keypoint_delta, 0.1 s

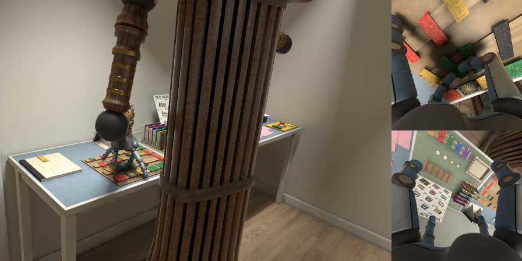R 76 223 1825, 0 100 0, -83 0 -56, 195, tips 0 -110 179, 109 0 179, 0 109 179, -109 0 179. L -285 653 1364, 0 100 0, 50 0 86, 16, tips 0 18 162, 139 0 163, 0 -18 162, -139 0 163. Base. Camera 1470, 3 29 96, 99 -11 0

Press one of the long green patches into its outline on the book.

R500500500500500500500500500 L493494501498501497502501505t500500500i500500499m500500500r500500500 B500500500
